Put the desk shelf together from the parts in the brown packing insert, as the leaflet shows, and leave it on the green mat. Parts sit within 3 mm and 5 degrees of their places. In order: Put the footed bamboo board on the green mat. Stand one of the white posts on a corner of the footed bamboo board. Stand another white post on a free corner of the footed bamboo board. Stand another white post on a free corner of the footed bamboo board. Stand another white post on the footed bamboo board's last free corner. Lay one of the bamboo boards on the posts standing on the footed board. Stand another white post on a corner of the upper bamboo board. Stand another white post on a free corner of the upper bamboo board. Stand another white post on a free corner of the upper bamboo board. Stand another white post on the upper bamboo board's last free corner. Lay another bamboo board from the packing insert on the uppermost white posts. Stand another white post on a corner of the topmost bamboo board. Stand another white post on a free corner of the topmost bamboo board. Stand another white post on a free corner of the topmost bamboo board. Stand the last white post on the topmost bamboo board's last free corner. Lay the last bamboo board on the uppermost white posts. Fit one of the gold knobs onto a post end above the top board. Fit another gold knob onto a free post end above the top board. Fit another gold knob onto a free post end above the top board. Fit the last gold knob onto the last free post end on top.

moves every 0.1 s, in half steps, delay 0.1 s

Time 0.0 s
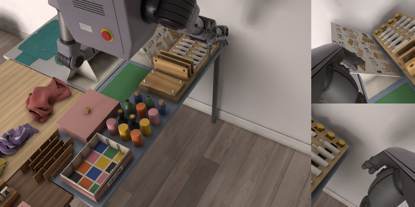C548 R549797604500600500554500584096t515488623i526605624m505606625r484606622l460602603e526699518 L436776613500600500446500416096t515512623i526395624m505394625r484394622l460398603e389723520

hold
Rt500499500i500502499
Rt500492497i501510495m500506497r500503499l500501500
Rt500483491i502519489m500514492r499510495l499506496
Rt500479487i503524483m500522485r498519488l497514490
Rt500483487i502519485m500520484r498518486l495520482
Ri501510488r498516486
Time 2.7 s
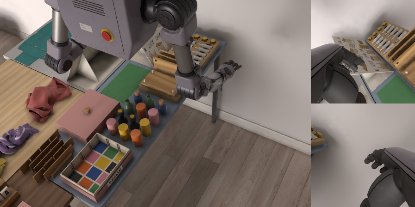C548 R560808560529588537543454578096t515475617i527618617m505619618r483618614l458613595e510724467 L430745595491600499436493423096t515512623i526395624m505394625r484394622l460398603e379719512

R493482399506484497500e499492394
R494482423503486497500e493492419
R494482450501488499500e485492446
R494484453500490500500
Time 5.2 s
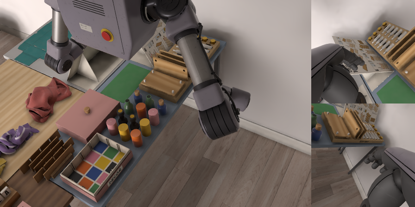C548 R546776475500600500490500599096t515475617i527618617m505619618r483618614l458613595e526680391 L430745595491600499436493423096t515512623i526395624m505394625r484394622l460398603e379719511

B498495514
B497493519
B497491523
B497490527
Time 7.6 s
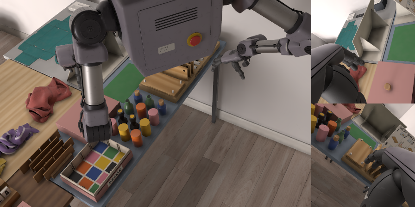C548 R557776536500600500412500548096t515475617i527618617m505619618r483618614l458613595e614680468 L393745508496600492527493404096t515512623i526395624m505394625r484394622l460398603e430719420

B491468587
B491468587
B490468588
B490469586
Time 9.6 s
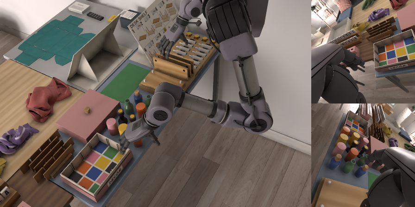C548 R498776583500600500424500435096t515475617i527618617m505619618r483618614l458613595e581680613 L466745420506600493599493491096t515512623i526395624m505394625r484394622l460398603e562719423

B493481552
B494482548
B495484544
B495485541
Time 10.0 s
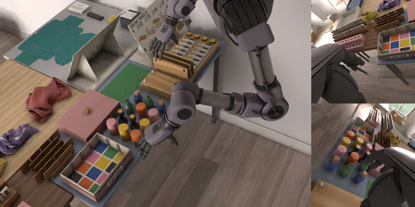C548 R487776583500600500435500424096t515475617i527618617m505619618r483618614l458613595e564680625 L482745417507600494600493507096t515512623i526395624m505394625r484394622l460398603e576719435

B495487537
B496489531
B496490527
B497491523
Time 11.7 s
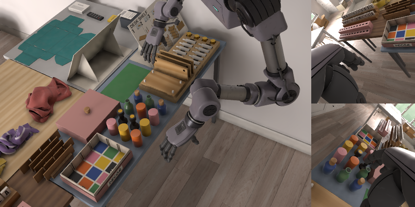C548 R476779580500600500449500414096t515475617i527618617m505619618r483618614l458613595e543681636 L498748416508600496597493524096t515512623i526395624m505394625r484394622l460398603e589720452

R500552500e506552492 L500552500e501542504
R500548500e503548494 L500546500e503540503
R500542500e501542499 L500542500e500540500
R499536499e499538501 L500538500e499540499
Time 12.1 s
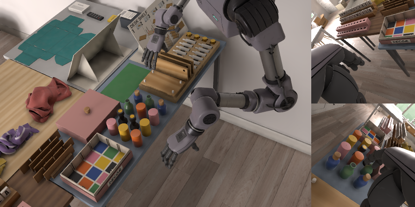C548 R477789581500600500449500414096t515475617i527618617m505619618r483618614l458613595e544692635 L498758416508600496597493523096t515512623i526395624m505394625r484394622l460398603e589729453

R500526500e493526510 L500528500e497540494
R500512500e493510510 Le497524494
hold
hold
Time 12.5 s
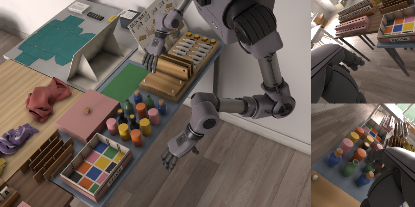C548 R476794580500600500449500414096t515475617i527618617m505619618r483618614l458613595e543698637 L498763416508600496597493524096t515512623i526395624m505394625r484394622l460398603e589737452

hold
hold
R501514501
R501534501500502500500
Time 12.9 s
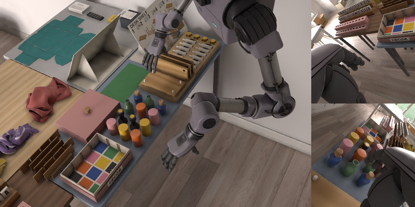C548 R476794580500600500449500414096t515475617i527618617m505619618r483618614l458613595e543697636 L498763416508600496597493524096t515512623i526395624m505394625r484394622l460398603e589737452

R503558500500504500500
R504574502
R508584503500502500500
R508584506
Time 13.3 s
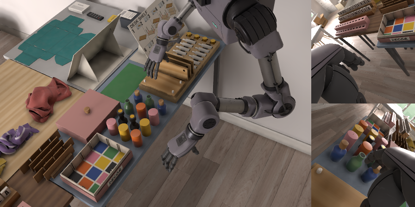C548 R477808581500600500447500415096t515475617i527618617m505619618r483618614l458613595e547708628 L498763416508600495597493524096t515512623i526395624m505394625r484394622l460398603e589737452

R507570504
R503552503
R501538501
R501528501
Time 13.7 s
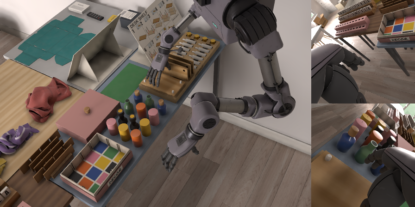C548 R479822581500600499447499415096t515475617i527618617m505619618r483618614l458613595e547718618 L498763416508600495597493524096t515512623i526395624m505394625r484394622l460398603e589737452

R501516501
hold
hold
R499500501
R499504501501502499500
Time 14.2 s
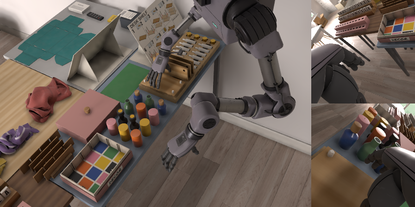C548 R479825582500600500447500415096t515475617i527618617m505619618r483618614l458613595e546720616 L498763416508600496597493524096t515512623i526395624m505394625r484394622l460398603e589737452

R499510501
R500512500
R500510500
R500508500
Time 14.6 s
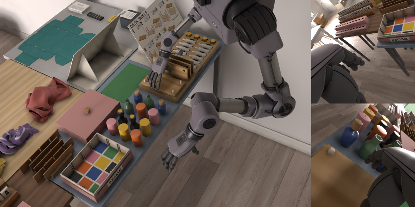C548 R479827582500600500446500416096t515475617i527618617m505619618r483618614l458613595e546721615 L498763416508600496597493524096t515512623i526395624m505394625r484394622l460398603e589737452

R500510500
R500510500
R500510500
R500510500
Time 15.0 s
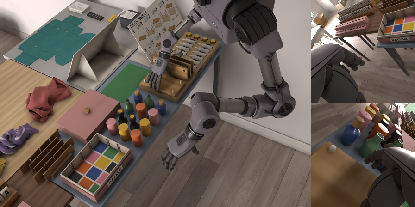C548 R478829582500600500446500416096t515475617i527618617m505619618r483618614l458613595e545722613 L498763416508600496597493524096t515512623i526395624m505394625r484394622l460398603e589737452

R500510500
R500510500
R500510500
R500508500
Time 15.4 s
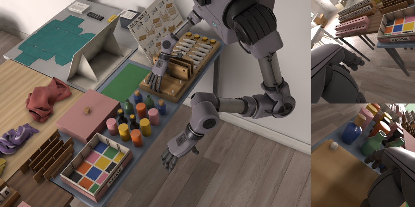C548 R478831582500600500446500416096t515475617i527618617m505619618r483618614l458613595e544724612 L498763416508600496597493524096t515512623i526395624m505394625r484394622l460398603e589737452

R500508500
R500506500
hold
hold
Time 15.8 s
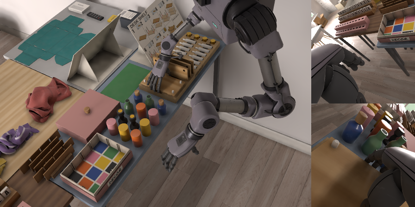C548 R479832582500600500446500416096t515475617i527618617m505619618r483618614l458613595e544725611 L498763416508600496597493524096t515512623i526395624m505394625r484394622l460398603e589737452

Rt500501500i500498501m500498501r500499501l500499501
Rt500505501i499494503m500494503r500495503l501496504
Rt500508503i499495503m500495503
Rt500505502i500498501m500495503r500495503l501495503
Rt500499500i500502499m500496503r500496503l501495503
Rt500498499m500498502r500496503l501496503
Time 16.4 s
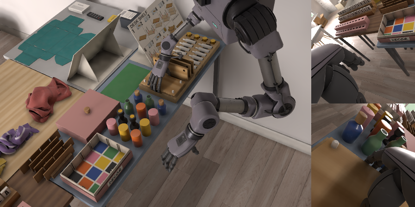C548 R478832582500600500446500416096t515480619i527614619m505614621r483614617l459608599e544725611 L498763416508600496597493524096t515512623i526395624m505394625r484394622l460398603e589737452

Rt500502501i500498501m500499500r500499500
Rt500508503i500495502m500499499r500498501
Rt500511504i500494503m500498500r500498501
Rm500497500r500498501
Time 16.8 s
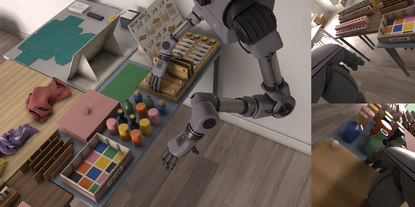C548 R478832582500600500446500416096t515479618i527614619m505613622r483612618l460605602e544725611 L498763416508600496597493524096t515512623i526395624m505394625r484394622l460398603e589737452

Rt500511503i500494503m500495501r500497501l500498501
hold
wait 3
R500498500
R500494500
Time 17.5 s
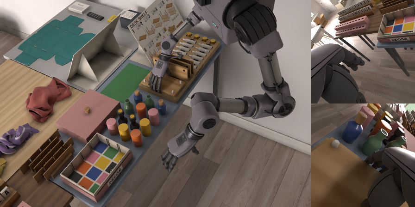C548 R478832582500600500446500416096t516482620i527615619m505613621r483613618l460603603e544725611 L498763416508600496597493524096t515512623i526395624m505394625r484394622l460398603e589737452

R500492500
R500490500
R500488500
R500488500
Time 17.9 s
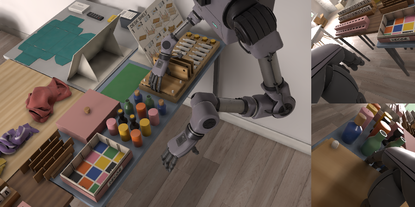C548 R479831582500600500446500416096t516483620i527615619m505613621r483613618l460603603e544724612 L498763416508600496597493524096t515512623i526395624m505394625r484394622l460398603e589737452

R499486501
R499486501
R500490500
hold
